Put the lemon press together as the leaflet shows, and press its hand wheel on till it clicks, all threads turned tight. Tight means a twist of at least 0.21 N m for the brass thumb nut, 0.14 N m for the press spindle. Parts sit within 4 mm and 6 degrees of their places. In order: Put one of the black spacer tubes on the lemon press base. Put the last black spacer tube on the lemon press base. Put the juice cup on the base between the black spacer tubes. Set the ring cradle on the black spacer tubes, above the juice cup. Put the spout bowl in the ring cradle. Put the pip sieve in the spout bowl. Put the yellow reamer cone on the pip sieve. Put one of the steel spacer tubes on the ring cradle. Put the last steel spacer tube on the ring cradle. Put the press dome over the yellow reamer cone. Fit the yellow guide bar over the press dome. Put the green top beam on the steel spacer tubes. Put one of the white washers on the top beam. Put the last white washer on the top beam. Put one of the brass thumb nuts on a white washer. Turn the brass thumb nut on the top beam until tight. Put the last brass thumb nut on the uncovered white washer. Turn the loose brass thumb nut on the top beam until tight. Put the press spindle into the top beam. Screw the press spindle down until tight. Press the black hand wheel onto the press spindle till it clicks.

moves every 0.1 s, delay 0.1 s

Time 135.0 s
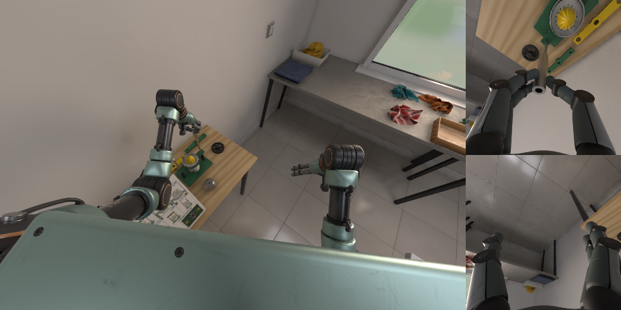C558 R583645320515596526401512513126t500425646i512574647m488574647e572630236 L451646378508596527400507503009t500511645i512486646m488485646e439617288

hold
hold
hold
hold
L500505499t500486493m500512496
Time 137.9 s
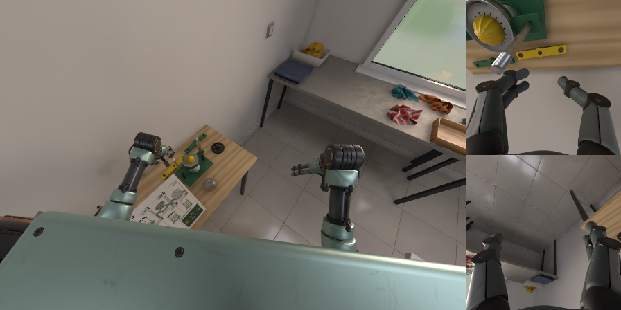C558 R583645320514596526401511513126t500425646i512574647m488574647e572630236 L410671350479594527429504430046t500532645i512469647m488469646e411623257

L457505472500464503500
L459507470500464503500
L461509468500466504500
L462510466499468504500
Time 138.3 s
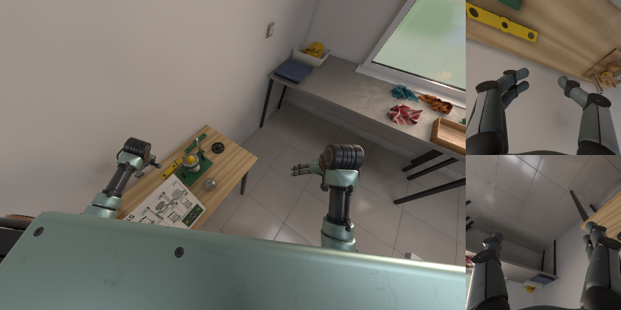C558 R583645320515596526401512513126t500425646i512574647m488574647e572630236 L391674337464592511476502403046t500532645i512469647m488469646e402618252

L463510466499471503500
L462510467499475502500
L461509467499480501500
L460509468499485501500
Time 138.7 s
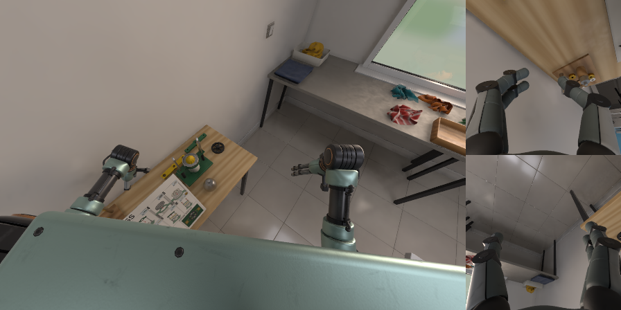C558 R583645320515596526401512513126t500425646i512574647m488574647e572630236 L373679322459591493517500401046t500532645i512469647m488469646e392612249

L459509467500491501500
L460508467
L460509467500500500500
L461510469
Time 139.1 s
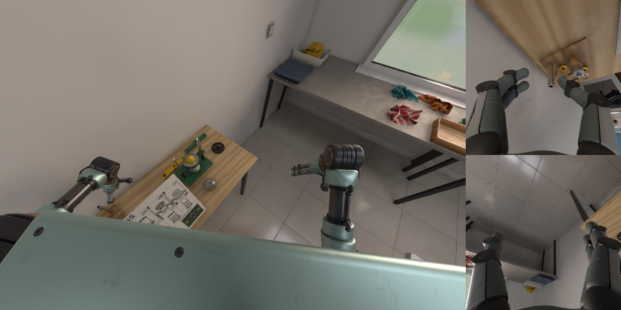C558 R583645320515596526401512513126t500425646i512574647m488574647e572630236 L356684308459590488527500404046t500532645i512469647m488469646e380600243

L466510475
L476509482
L488505490
L497501496
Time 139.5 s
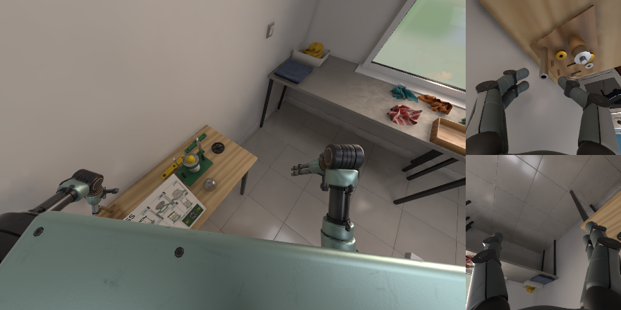C558 R583645320515596526402512513126t500425646i512574647m488574647e572630237 L342688299459591488527500404046t500532645i512469647m488469646e375591240

L501498498
hold
hold
hold
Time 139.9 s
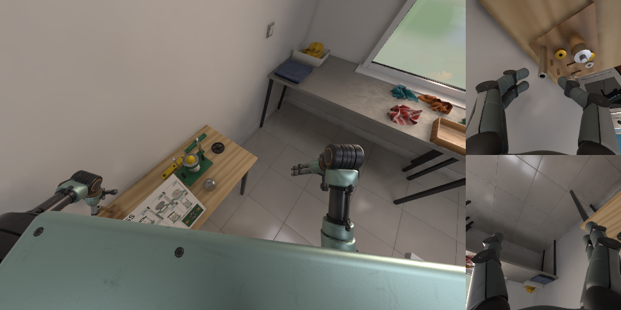C558 R583645320515596526401512513126t500425646i512574647m488574647e572630236 L342688298459591488527500404046t500532645i512469647m488469646e374591239

L498506498t500497500i500504500m500503500
L496512497t500496500i500505500m500504500
L496513497t500496500m500504500
L496512497t500496500i500505500m500504500
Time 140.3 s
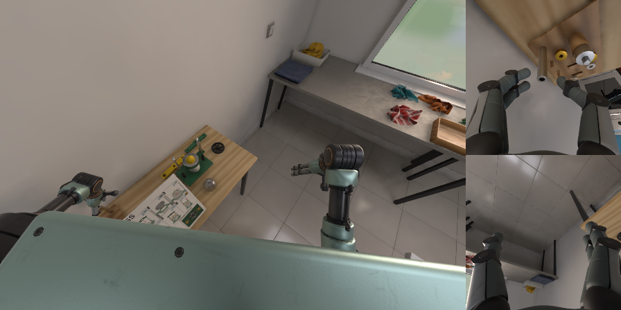C558 R583645320515596526402512513126t500425646i512574647m488574647e572630237 L341692298459591488527500404040t500529645i512473646m488472646e376594240

L495512497t500496500i500505500m500504500
L495512497t500496500i500505500m500504500
L496510498t500496500i500505500m500504500
L497507498t500496500i500505500m500504500
